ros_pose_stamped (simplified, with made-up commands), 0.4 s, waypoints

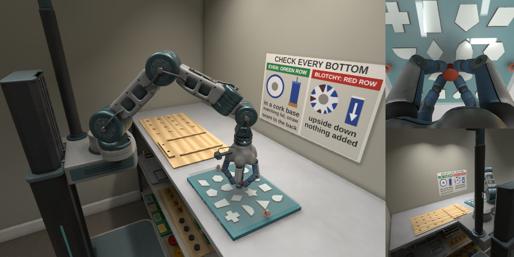R 460 -393 56, 0 0 -100, 71 70 0, 24, tips 0 -20 156, 21 0 157, 0 23 156, -21 0 157. Base. Camera 25 -924 558, 39 83 -40, 90 -43 -1
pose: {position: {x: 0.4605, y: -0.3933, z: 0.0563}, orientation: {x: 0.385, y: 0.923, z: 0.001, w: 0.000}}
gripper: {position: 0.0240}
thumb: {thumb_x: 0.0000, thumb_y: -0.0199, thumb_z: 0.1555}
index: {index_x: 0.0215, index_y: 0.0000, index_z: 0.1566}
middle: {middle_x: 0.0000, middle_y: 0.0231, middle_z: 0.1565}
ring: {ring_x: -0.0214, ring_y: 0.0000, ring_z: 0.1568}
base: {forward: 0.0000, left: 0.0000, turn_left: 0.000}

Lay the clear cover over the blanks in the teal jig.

pose: {position: {x: 0.4603, y: -0.3929, z: 0.0483}, orientation: {x: 0.385, y: 0.923, z: 0.004, w: 0.003}}
gripper: {position: 0.0035}
thumb: {thumb_x: 0.0000, thumb_y: -0.0160, thumb_z: 0.1541}
index: {index_x: 0.0140, index_y: 0.0000, index_z: 0.1536}
middle: {middle_x: 0.0000, middle_y: 0.0160, middle_z: 0.1530}
ring: {ring_x: -0.0134, ring_y: 0.0000, ring_z: 0.1533}
